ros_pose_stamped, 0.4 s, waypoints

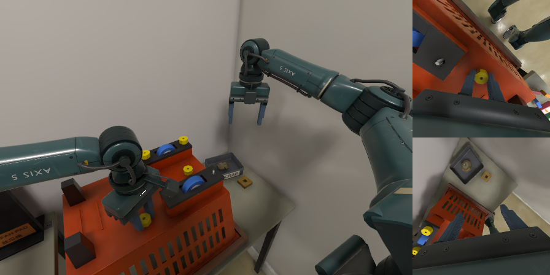R 517 -400 367, 0 1 -100, -54 -84 0, 83. L 390 -25 265, -1 0 -100, -58 82 0, 27. Base. Camera 107 -41 663, 73 -38 -57, -46 -89 0
right_pose: {position: {x: 0.5169, y: -0.4004, z: 0.3675}, orientation: {x: -0.959, y: 0.283, z: 0.002, w: 0.003}}
right_gripper: {position: 0.0831}
left_pose: {position: {x: 0.3904, y: -0.0249, z: 0.2645}, orientation: {x: 0.302, y: -0.953, z: -0.002, w: 0.002}}
left_gripper: {position: 0.0268}
base: {forward: 0.0000, left: 0.0000, turn_left: 0.000}

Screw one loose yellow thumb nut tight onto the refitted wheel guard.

left_pose: {position: {x: 0.3904, y: -0.0249, z: 0.2796}, orientation: {x: 0.310, y: -0.951, z: -0.002, w: 0.002}}
left_gripper: {position: 0.0236}
base: {forward: -0.0002, left: 0.0000, turn_left: 0.000}
